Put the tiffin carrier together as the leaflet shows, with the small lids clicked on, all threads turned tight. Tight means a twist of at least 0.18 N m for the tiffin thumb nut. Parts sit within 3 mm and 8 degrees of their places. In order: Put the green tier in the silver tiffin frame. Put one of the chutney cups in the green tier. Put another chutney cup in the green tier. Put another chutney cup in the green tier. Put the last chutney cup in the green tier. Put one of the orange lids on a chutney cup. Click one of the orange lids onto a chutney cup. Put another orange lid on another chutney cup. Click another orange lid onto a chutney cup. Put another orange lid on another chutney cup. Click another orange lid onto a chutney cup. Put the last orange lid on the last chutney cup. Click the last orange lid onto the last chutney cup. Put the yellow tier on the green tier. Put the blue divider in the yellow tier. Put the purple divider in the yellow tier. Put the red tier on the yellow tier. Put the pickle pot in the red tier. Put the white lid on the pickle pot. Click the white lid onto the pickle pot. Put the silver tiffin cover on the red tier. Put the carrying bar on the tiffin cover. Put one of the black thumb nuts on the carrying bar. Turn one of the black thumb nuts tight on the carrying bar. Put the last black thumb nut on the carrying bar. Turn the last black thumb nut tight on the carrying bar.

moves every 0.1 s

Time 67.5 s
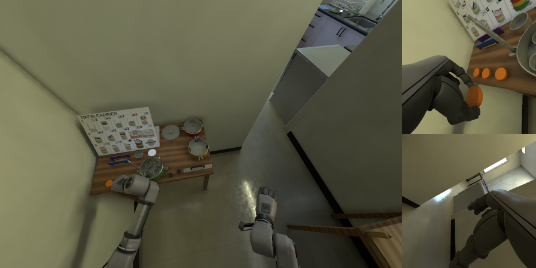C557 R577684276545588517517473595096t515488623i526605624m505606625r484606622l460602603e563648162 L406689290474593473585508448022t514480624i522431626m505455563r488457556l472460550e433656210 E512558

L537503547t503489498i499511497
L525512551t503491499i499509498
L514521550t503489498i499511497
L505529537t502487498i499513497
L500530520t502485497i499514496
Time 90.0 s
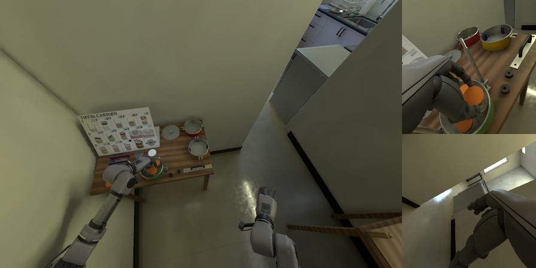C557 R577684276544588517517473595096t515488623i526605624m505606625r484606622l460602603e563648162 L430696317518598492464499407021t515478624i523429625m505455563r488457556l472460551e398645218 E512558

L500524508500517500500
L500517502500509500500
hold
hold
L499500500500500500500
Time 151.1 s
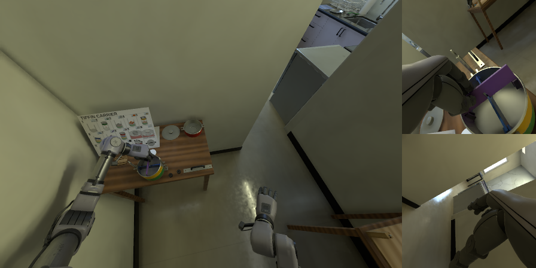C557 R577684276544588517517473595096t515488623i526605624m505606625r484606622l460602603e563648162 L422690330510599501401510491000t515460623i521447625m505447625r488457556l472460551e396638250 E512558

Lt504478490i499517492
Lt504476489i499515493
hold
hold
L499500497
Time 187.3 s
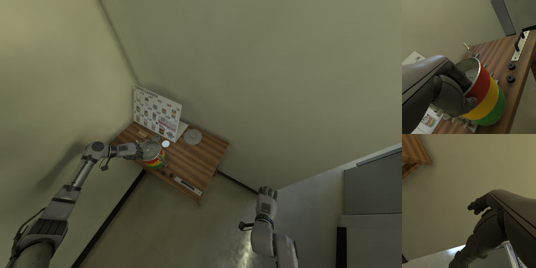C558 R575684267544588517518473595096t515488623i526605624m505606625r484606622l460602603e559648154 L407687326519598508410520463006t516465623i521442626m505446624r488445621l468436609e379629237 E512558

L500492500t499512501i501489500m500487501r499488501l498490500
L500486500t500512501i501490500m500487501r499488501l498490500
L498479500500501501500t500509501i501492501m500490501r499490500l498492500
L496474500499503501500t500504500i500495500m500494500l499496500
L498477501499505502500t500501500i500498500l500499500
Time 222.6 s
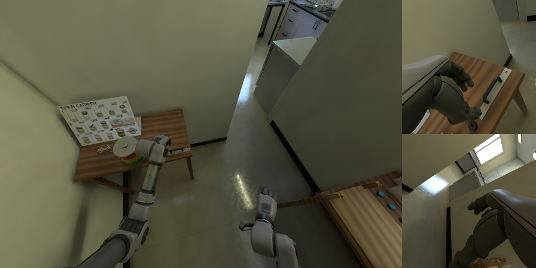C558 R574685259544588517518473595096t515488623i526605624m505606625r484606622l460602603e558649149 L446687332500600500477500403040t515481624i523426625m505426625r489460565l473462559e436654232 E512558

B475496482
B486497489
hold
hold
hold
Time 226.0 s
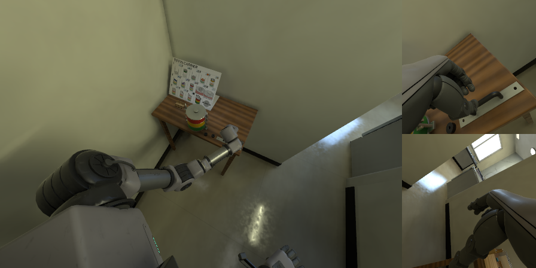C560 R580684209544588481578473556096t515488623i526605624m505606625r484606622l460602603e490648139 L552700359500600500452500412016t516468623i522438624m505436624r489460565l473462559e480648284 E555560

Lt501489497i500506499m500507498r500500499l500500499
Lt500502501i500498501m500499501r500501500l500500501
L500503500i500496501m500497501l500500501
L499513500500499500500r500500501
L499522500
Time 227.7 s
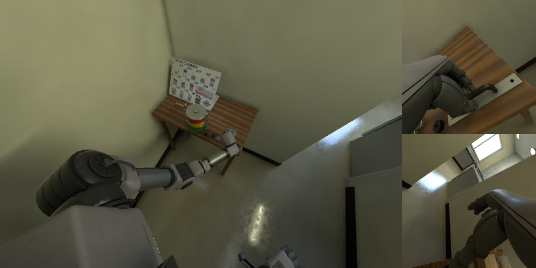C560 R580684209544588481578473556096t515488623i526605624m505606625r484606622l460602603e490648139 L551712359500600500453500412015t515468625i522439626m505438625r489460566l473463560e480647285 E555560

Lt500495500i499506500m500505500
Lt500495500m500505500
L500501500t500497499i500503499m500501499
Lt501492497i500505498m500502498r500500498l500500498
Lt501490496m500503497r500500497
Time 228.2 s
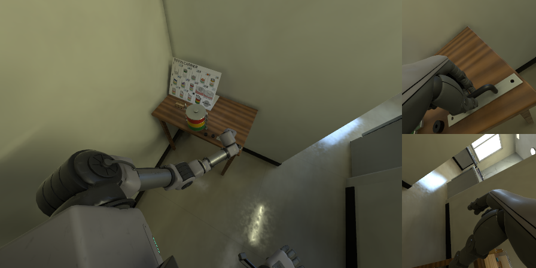C560 R580684209544588481578473556096t515488623i526605624m505606625r484606622l460602603e490648139 L551712359500600500453500412009t515466625i521442626m505442626r489460566l473463560e480647285 E555560

L500498500m500504498r500500497l500500497
L500495500i499507498m500505499r500500497
L500492500r500500497l500500498
L500488500r500500497l500500498
L499482500
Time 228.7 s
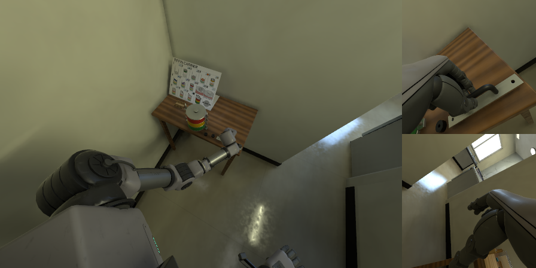C560 R580684209544588481578473556096t515488623i526605624m505606625r484606622l460602603e490648139 L551709359500600500453500412007t515465624i521443626m505442626r489460561l473463556e480647284 E555560

L498475501r500499497l500500498
L492464503
L486455506r500499498l500499498
L479448508
L474446509r500499498l500499498
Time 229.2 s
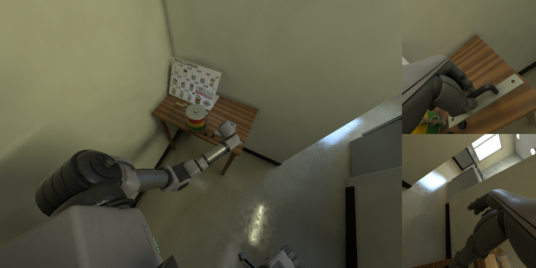C560 R580684209544588481578473556096t515488623i526605624m505606625r484606622l460602603e490648139 L546689361500600500454500411007t515465624i521443626m505442626r488459557l473462553e475649284 E555560

L471449510
L468449512
L465451515r500499500l500499499
L462454517
L459458520
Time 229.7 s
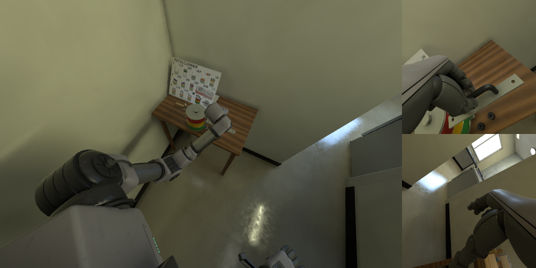C560 R580684209544588481578473556096t515488623i526605624m505606625r484606622l460602603e490648139 L529664368500600500453500412007t515465624i521443626m505442626r488457556l472461551e464650295 E555560

L458463523
L456468528
L455475533
L457486538
L460496542
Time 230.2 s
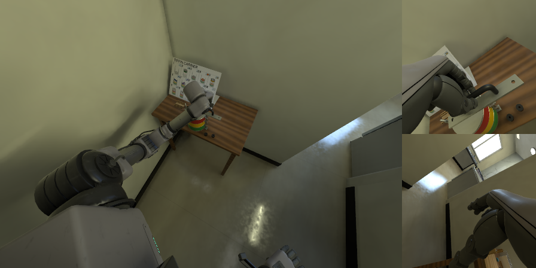C560 R580684209544588481578473556096t515488623i526605624m505606625r484606622l460602603e490648138 L509650381500600500453500412007t515465624i521443626m505442626r488457556l472461551e436638318 E555560

L462507545
L468517543500499499500
L477526532
L487529519
L495520507
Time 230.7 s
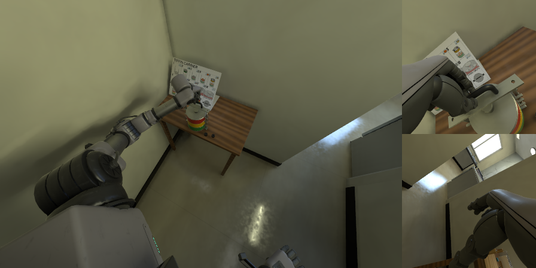C560 R580684209544588481578473556096t515488623i526605624m505606625r484606622l460602603e490648139 L493659401500600499454500411007t515465624i521443626m505442626r488457556l472461551e421627326 E555560

L499508502
hold
hold
hold
hold
L501500500
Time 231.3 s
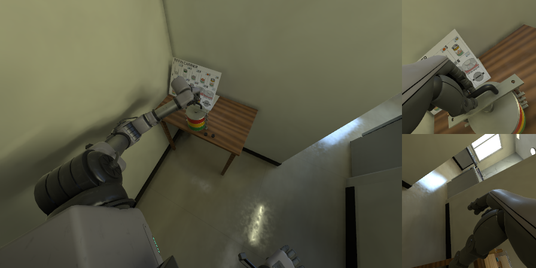C560 R580684209544588481578473556096t515488623i526605624m505606625r484606622l460602603e490648139 L492661402500600500454500411007t515465624i521443626m505442626r488457556l472461551e421628325 E555560

hold
hold
hold
hold
L501501501502500500500
L501503501503500500500
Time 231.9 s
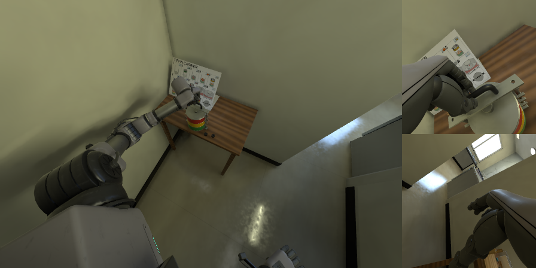C560 R580684209544588481578473556096t515488623i526605624m505606625r484606622l460602603e490648139 L493661402500600501454501411007t515465624i521443626m505442626r488457556l472461551e421629325 E555560

L501504500
L500503500
L500503501
L500505501
L500506500
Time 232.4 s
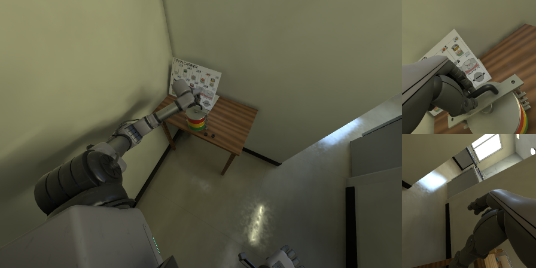C560 R580684209544588481578473556096t515488623i526605624m505606625r484606622l460602603e490648139 L493663402500600503454502411007t515465624i521443626m505442626r488457556l472461551e422630324 E555560

L500506499
L500506500
L500505500
L500505500
L500506500
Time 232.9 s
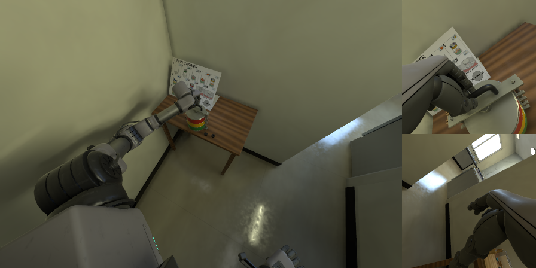C560 R580684209544588481578473556096t515488623i526605624m505606625r484606622l460602603e490648139 L493666402500600503454502411007t515465624i521443626m505442626r488457556l472461551e423632323 E555560

L500506500
L501505500
hold
L500500500t502491498m500504498l500499500
hold
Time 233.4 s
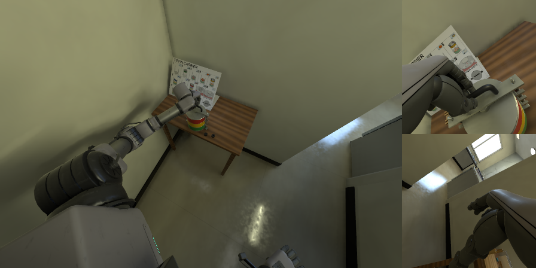C560 R580684209544588481578473556096t515488623i526605624m505606625r484606622l460602603e490648139 L493668402500600503454502411007t515465624i521443626m505443626r488457556l472460551e423632322 E555560

L500500500
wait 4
Lt501496499i500503499m500502499
L500499501t500501500i500499500m500499500
hold
L500498500i500499500m500499500
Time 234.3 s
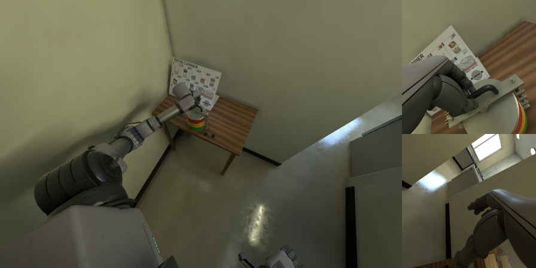C560 R580684209544588481578473556096t515488623i526605624m505606625r484606622l460602603e490648139 L493668402500600503454502411010t515467625i521442626m505442625r488457556l472460551e423632322 E555560

L500497500t500501500i500499500m500499500
L500494500i500498500m500498500
L501484499t500505500i500495500m500495500r500501501l500500501
L505474497500499500500t500507500i501491500m500492500r500502505l500501504
L517468489501497500500t500509500i501489500m500490500r500501505l501503506
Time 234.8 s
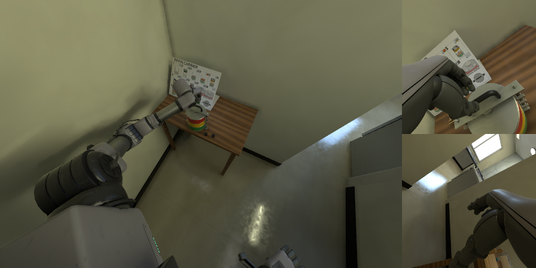C560 R580684209544588481578473556096t515488623i526605624m505606625r484606622l460602603e490648139 L494660401500600503455503411023t515473625i522435626m505434625r488459559l472461553e423630324 E555560

L531471479501495499500r500501505l501502506
L542482469500494499500i500496500m500496500r500501505
L544495464500493499500i500499499r500501504l500500502
L542507459501493500500r500501503
L537516458501493500500l500500501
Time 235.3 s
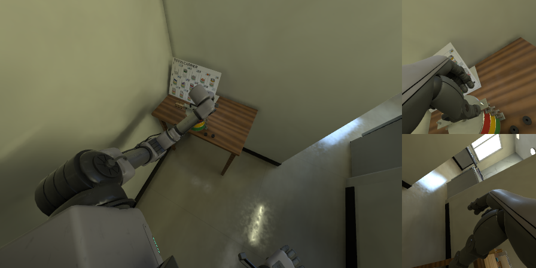C560 R580684209544588481578473556096t515488623i526605624m505606625r484606622l460602603e490648139 L513654386502600505465505407034t515478625i523429625m505429626r489460565l473462559e447643313 E555560

L532525461r500500501
L526533470500498500500
L514545484
L505554494
L500558500
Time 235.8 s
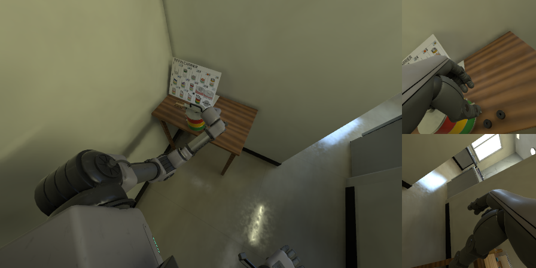C560 R580684209544588481579473556096t515488623i526605624m505606625r484606622l460602603e490648139 L523677373501600505469505405034t515478625i523429625m505429626r489460566l473462559e459651294 E555560

L499560500
L500559500
L499558501
L500550501
L500538501
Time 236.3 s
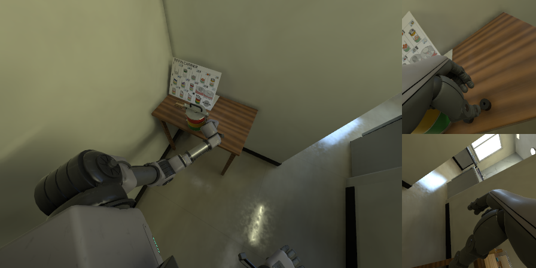C560 R580684209544588481578473556096t515488623i526605624m505606625r484606622l460602603e490648139 L524705373501600505469505405034t515478625i523429625m505429626r489460566l473462559e458653290 E555560

L500521501
L499508501
hold
hold
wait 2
L501510500
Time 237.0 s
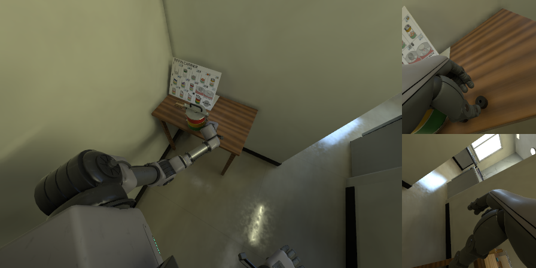C560 R580684209544588481578473556096t515488623i526605624m505606625r484606622l460602603e490648139 L523709374501600505469505405034t515478625i523429625m505429626r489460566l473462559e459653289 E555560

L501521500
L501524500
L500519501
L500512501
L500507500
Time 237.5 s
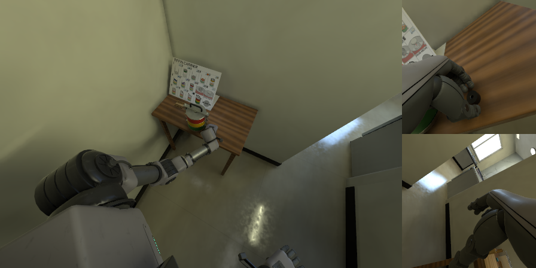C560 R580684209544588481578473556096t515488623i526605624m505606625r484606622l460602603e490648139 L524718374501600505469505405034t515478625i523429625m505429626r489460566l473462559e461652290 E555560

L501504500
hold
hold
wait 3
Lt500494499i500503500m500504499
Lt500493499i500504500m500505499
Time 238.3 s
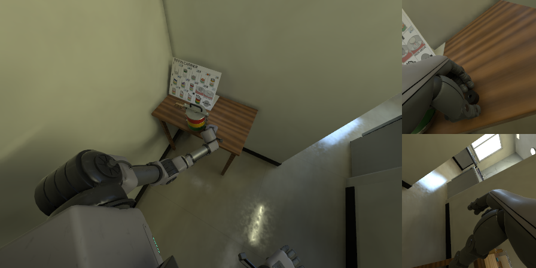C560 R580684209544588481578473556096t515488623i526605624m505606625r484606622l460602603e490648139 L524719374501600505469505405034t515478625i523429625m505429625r489460566l473462559e462652290 E555560

Li500504500m500505500
Lt500496500i500504500m500504500
Li500504500m500504500
Lt500497500i500504500m500505500
Lt500502500i500504500m500499500
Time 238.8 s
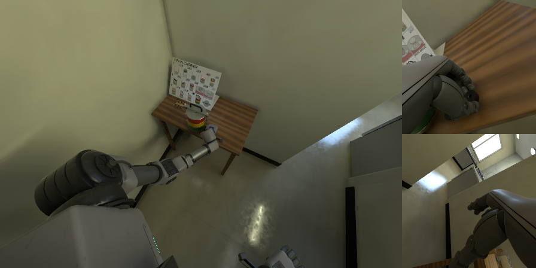C560 R580684209544588481578473556096t515488623i526605624m505606625r484606622l460602603e490648139 L524719374502600505469505405020t515471624i522436625m505436625r489460566l473462559e462652290 E555560

Li500505500
Lt500497499i500500499m500502499
Lt501490498i500501499m500505499r500500498l500500499
Lm500505499r500500497l500500497
Lt501493499r500500497
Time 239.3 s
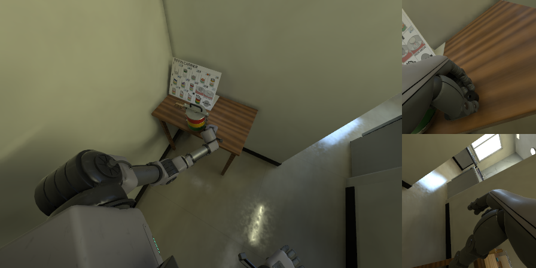C560 R580684209544588481578473556096t515488623i526605624m505606625r484606622l460602603e490648139 L524719374501600505469505405018t515470624i522437625m505436625r489460565l473462559e462652290 E555560

L500499500t500493498i500503499m500505498r500500497l500500498
L500497500t500492498i500504499r500500497l500500498
L500492500r500500497l500500498
L500483500t501491498m500506498r500500497l500500498
L500471500r500499497l500499498
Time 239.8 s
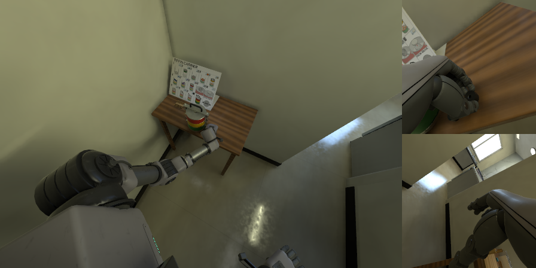C560 R580684209544588481578473556096t515488623i526605624m505606625r484606622l460602603e490648139 L524717374502600505469505405018t515470624i522437625m505437625r489460560l473462555e461652290 E555560

L500459501l500499498
L500449501t500490497i500504499r500499498l500499498
L499444500t500489497m500506498r500499498l500499498
L499442500t501488497i500505499m500507498
L500441500r500499499l500499499
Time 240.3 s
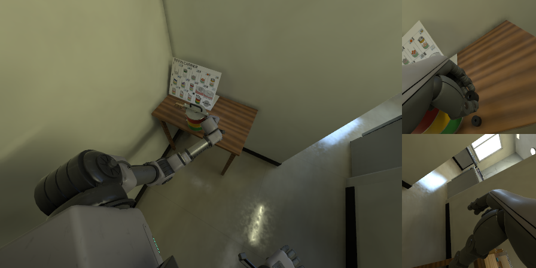C560 R580684209544588481578473556096t515488623i526605624m505606625r484606622l460602603e490648139 L523690374502600505469506405017t515470624i522438625m505437625r488458556l472460551e457652291 E555560

L499443504499495500500m500507497
L496451510499487500500r500499500
L491459516500479500500
L485466522500473501500
L481477525500472501500
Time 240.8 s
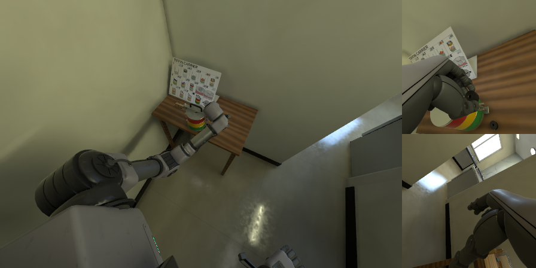C560 R580684209544588481578473556096t515488623i526605624m505606625r484606622l460602603e490648139 L520666379501600505494505400017t515470624i522438625m505437625r488457556l472460551e463648299 E555560

L479487527500471501500
L481501525500477500500
L485512523500488500500
L490514517
hold
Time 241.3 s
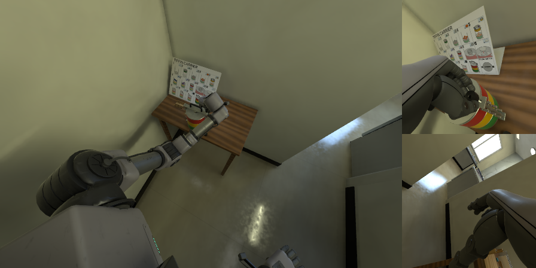C560 R580684209544588481578473556096t515488623i526605624m505606625r484606622l460602603e490648139 L512666391499600505525505403017t515470624i522438625m505437625r488457556l472460551e465643308 E555560

L499502502
hold
L500500500
L501501500
L501503500
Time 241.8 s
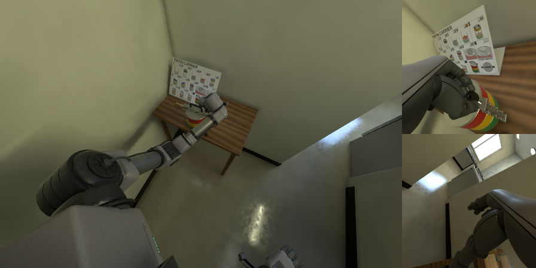C560 R580684209544588481578473556096t515488623i526605624m505606625r484606622l460602603e490648139 L511667392499600505525505403017t515470624i522438625m505437625r488457556l472460551e464643308 E555560

L501505500
L501506501
L501505501
L500504500
L499503501
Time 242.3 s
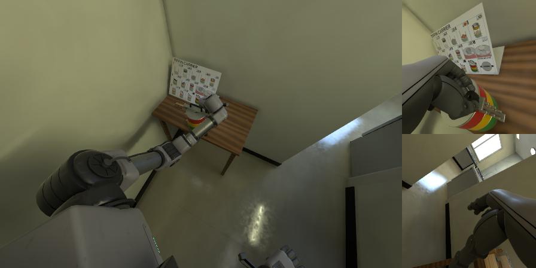C560 R580684209544588481578473556096t515488623i526605624m505606625r484606622l460602603e490648139 L512670392499600505525505403017t515470624i522438625m505437625r488457556l472460551e465643307 E555560

hold
L500500502
L502500501
L503501500
L503501498
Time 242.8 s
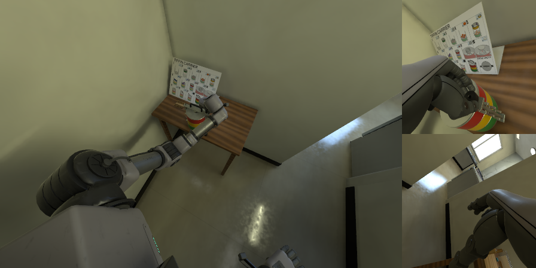C560 R580684209544588481578473556096t515488623i526605624m505606625r484606622l460602603e490648139 L512670393499600505525505403017t515470624i522438625m505437625r488457556l472460551e465643307 E555560

L501501497
L499501497
L497501498
L496501500
L497502502499500500500
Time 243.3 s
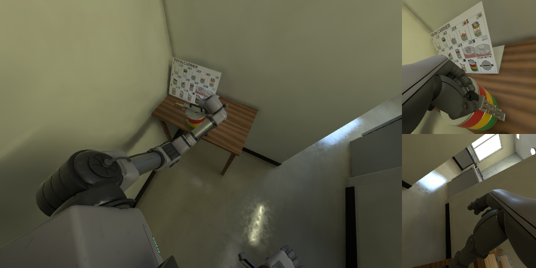C560 R580684209544588481578473556096t515488623i526605624m505606625r484606622l460602603e490648139 L511670392499600505525505403017t515470624i522438625m505437625r488457556l472460551e464644307 E555560

L500501503
L501501502
L502502500
L501504500
L501506500
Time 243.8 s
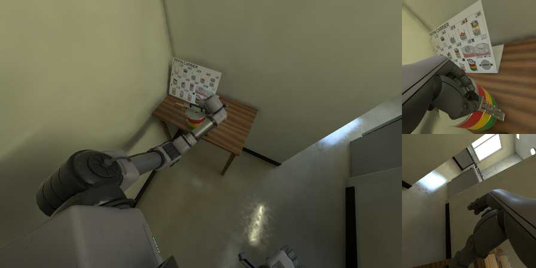C560 R580684209544588481578473556096t515488623i526605624m505606625r484606622l460602603e490648139 L512672392499600504525504403017t515470624i522438625m505437625r488457556l472460551e465644307 E555560

L500507500
hold
hold
hold
L500501500500521500500
L500501500501542500500
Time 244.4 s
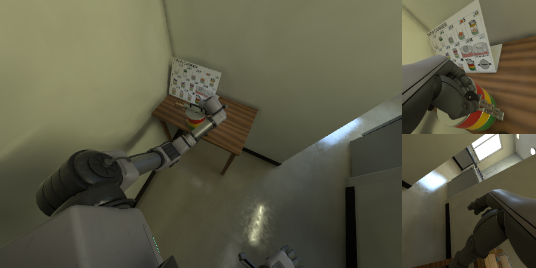C560 R580684209544588481578473556096t515488623i526605624m505606625r484606622l460602603e490648139 L512673392499600504516504401017t515470624i522439625m505437625r488457556l472460551e462645307 E555560

L498500499501553500500
L499500500500553500500
L499500500500554499500
L499500501500555499500
L499500501500554499500t499487496i500503499
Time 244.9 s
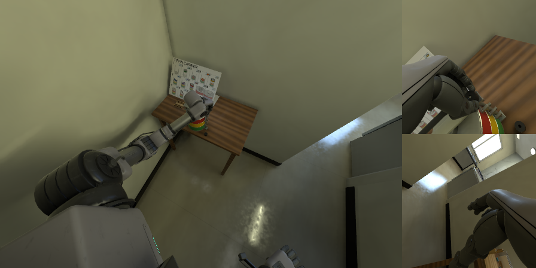C560 R580684209544588481579473556096t515488623i526605624m505606625r484606622l460602603e490648139 L511673392502600503429504429017t516471624i522439625m505438625r488457556l472460551e436640316 E555560

L499500501500550499500
L499500502500533498500
hold
L500500501
hold
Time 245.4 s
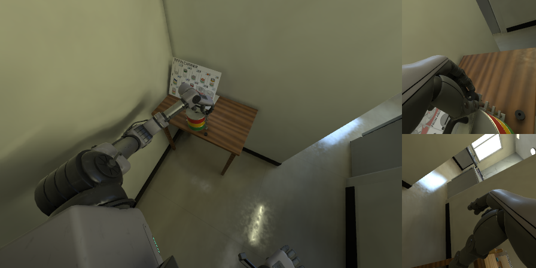C560 R580684209544588481578473556096t515488623i526605624m505606625r484606622l460602603e490648139 L511673392505600501405505470017t516470624i522438625m505438625r488457556l472460551e432632324 E555560

hold
L500500501
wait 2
Lt498490497i500503499
Lt499496499i500501500m500502499
Lt501500500i500499500m500499500
Lt500501500
Li500499500m500499500
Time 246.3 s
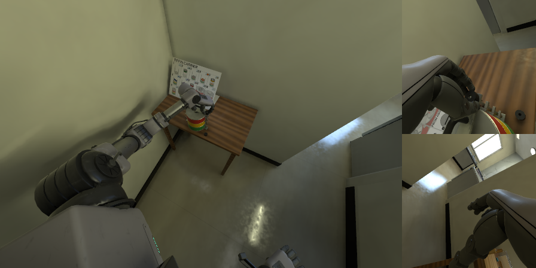C560 R580684209544588481578473556096t515488623i526605624m505606625r484606622l460602603e490648139 L511673392505600501405505470021t516472624i522437625m505436625r488457556l472460551e432633324 E555560

L500500501t499501500i500499500m500499500
L500499501i500499500
L500496501
L500492500500501501500
L500491499500501503500
L501492499499500504500
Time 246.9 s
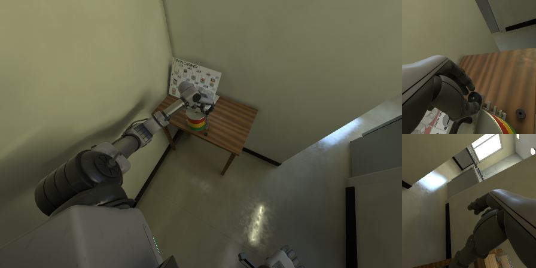C560 R580684209544588481578473556096t515488623i526605624m505606625r484606622l460602603e490648139 L511671392503600501405504471022t515473624i522436625m505435625r488457556l472460551e433632325 E555560

L501495499498500504500i500499500m500499500r500502504l500501503
L500497500499500502500i500498500r500503506l501502505
Lm500499500r500502507l501502506
Lr500501505l500501505
Lr500500504
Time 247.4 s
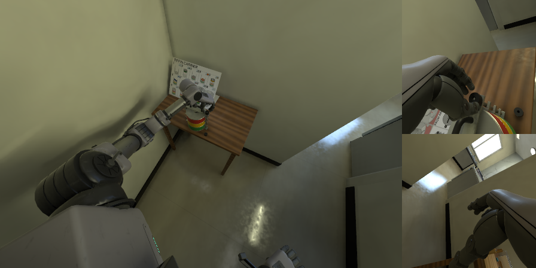C560 R580684209544588481578473556096t515488623i526605624m505606625r484606622l460602603e490648139 L511669392500600500405500470024t515473624i522434625m505434625r489460564l473462558e435632326 E555560

Lm500499500l500500502
L500501500500491500500t500497500i500502500m500502500
L501501500500471500500t500495500i500504500m500504500
L502502499500453500500i500504500
L502500499500444500500t500496500i500504500m500504500
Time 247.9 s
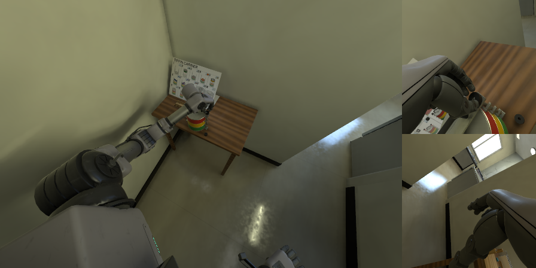C560 R580684209544588481579473556096t515488623i526605624m505606625r484606622l460602603e490648139 L511670392500600500421500438016t515469624i522437625m505437625r489460566l473462559e436637320 E555560

L502500500500443500500t500496500i500504500m500504500
L502499501501443500500t499496500i500504500m500504500
L502500501501443501500t500490496i500505498m500504498
L501500501500442501500t499500500i500501500m500500501
L502499501500443501500t501496499i500502500m500502500
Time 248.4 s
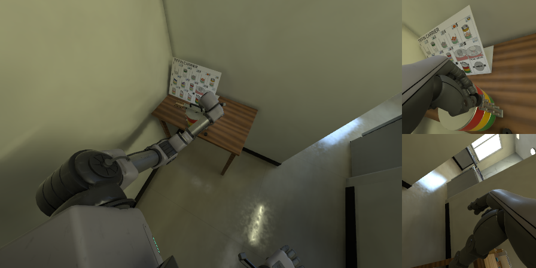C560 R580684209544588481578473556096t515488623i526605624m505606625r484606622l460602603e490648139 L511670392501600499521499402004t515462623i521443625m505442625r489460566l473462559e460643309 E555560

L501499502500443501500t502482493i499509497m500509496r500500498l500500498
L501501501501451501500t500503501i500499500m500501500r500500501l500500501
L501505500501471501500t499507503m500497502r500500501l500500501
L500508499500500501500i500498501
L499507499499531501500i500499501
